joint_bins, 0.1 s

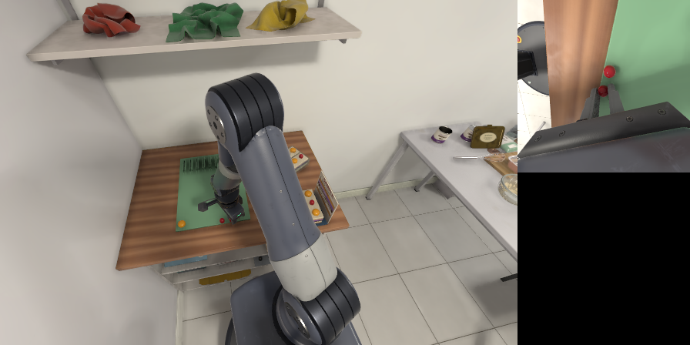R joints -20 45 106 0 28 -95, 412 126 18, 1 0 -100, 91 41 1, 18. Torso joints 510. Base. Head -16 50. Camera 15 133 741, 62 -17 -77, -27 -96 0

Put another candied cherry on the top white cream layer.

128 124 128 128 131 128 41 128 128 128 128 128 128
